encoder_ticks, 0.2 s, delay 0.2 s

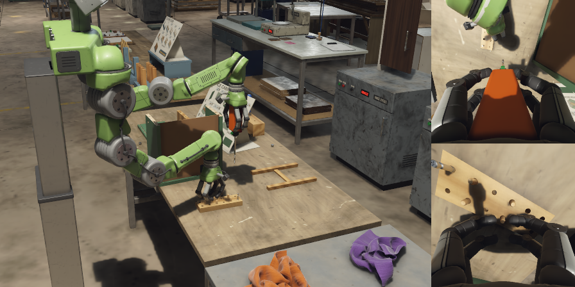R joints -24 0 34 67 136 125 -48, 471 -20 21, -1 0 -100, -88 -48 0, 18, tips 19 -17 131, 18 17 131, -18 17 131, -18 -16 130. L joints -18 31 65 20 113 156 50, 599 36 299, 0 0 -100, -16 99 0, 35, tips 19 24 145, 18 -26 146, -18 -25 146, -18 26 146. Torso joints 757. Base. Camera -122 -1648 988, 33 86 -39, 94 -35 0
1770,2044,2430,2815,3595,3475,1497,18,19,-17,131,18,17,131,-18,17,131,-18,-16,130,1849,2396,2793,2272,3334,3818,2614,35,19,24,145,18,-26,146,-18,-25,146,-18,26,146,757,0,0,2048

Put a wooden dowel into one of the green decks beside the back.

1770,2043,2428,2816,3598,3472,1499,14,19,-14,131,18,14,131,-18,14,131,-18,-14,130,1848,2397,2795,2270,3333,3819,2613,20,19,-6,131,17,18,123,-18,18,122,-19,-17,124,757,0,0,2048
